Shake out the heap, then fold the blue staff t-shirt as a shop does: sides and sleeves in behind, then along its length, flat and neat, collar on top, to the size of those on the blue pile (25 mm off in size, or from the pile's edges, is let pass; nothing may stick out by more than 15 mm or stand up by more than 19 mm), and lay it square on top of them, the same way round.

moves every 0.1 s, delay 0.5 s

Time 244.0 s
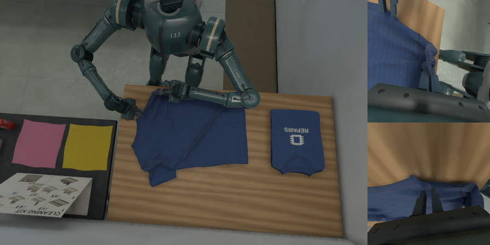C577 R441804333550587497506499600014e372752396 L478791360459587528513475596002e575739332

R502504501
hold
hold
R500503500
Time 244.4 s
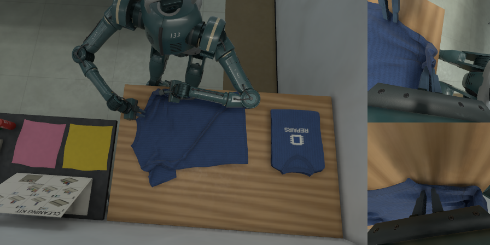C577 R443807334550587497506499600014e373754396 L478791360459587528513475596002e575739332

R500505500
hold
hold
L501492498
L501483495499499500500
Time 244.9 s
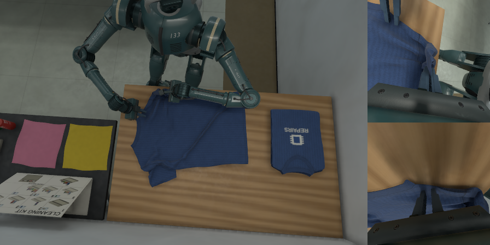C577 R444809334550587497506499600014e373755397 L478791360459587528513475596002e575739332

L501475490498499500500
L501471486497499499500
L500473482497500499500e501483498
L499478480498500500500e501485499
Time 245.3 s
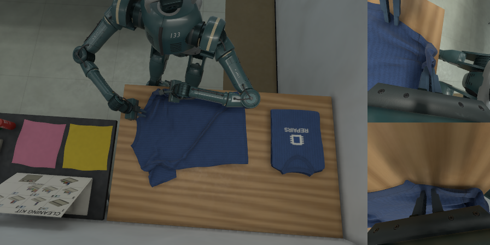C577 R444810334550586497506500600014e373755397 L478790360459587528513475596002e575739332

L498482474
L498485470
L498489467
L498494466500500499500
